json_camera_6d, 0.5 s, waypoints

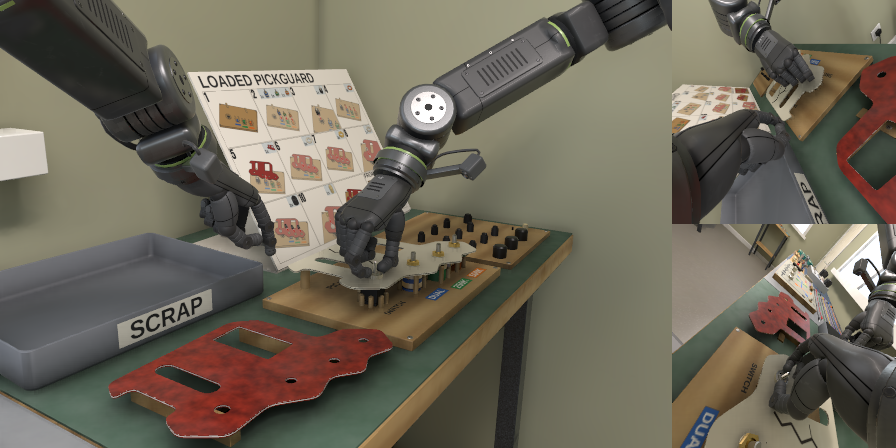R 42 61 693, -4 97 23, -69 13 -71, 6, tips 15 26 90, 15 52 90, 5 36 59, -8 34 53, -18 33 48. L -116 36 648, -12 93 34, -62 20 -76, 0, tips 28 -66 80, 24 -92 102, 5 -33 54, -8 -32 50, -19 -32 46. Base. Camera 273, 1 -96 -26
{"right": {"position": [0.042, 0.061, 0.693], "rotation": [0.720, 0.189, -0.668, -0.692, 0.135, -0.709], "gripper": 0.006, "thumb": [0.015, 0.026, 0.090], "index": [0.015, 0.052, 0.090], "middle": [0.005, 0.036, 0.059], "ring": [-0.008, 0.034, 0.053], "little": [-0.018, 0.033, 0.048]}, "left": {"position": [-0.116, 0.036, 0.648], "rotation": [0.775, 0.300, -0.556, -0.621, 0.201, -0.757], "gripper": 0.000, "thumb": [0.028, -0.066, 0.080], "index": [0.024, -0.092, 0.102], "middle": [0.005, -0.033, 0.054], "ring": [-0.008, -0.032, 0.050], "little": [-0.019, -0.032, 0.046]}, "base": [0.000, 0.000, 0.000]}

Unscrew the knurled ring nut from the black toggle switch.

{"right": {"position": [0.040, 0.063, 0.693], "rotation": [0.994, -0.026, 0.106, 0.109, 0.202, -0.973], "gripper": 0.002, "thumb": [0.014, 0.028, 0.090], "index": [0.015, 0.052, 0.091], "middle": [0.005, 0.036, 0.058], "ring": [-0.008, 0.034, 0.052], "little": [-0.018, 0.034, 0.047]}, "left": {"position": [-0.117, 0.036, 0.647], "rotation": [0.775, 0.300, -0.556, -0.621, 0.202, -0.758], "gripper": 0.000, "thumb": [0.027, -0.066, 0.080], "index": [0.024, -0.092, 0.102], "middle": [0.005, -0.033, 0.054], "ring": [-0.008, -0.032, 0.049], "little": [-0.018, -0.032, 0.046]}, "base": [0.000, 0.000, 0.000]}
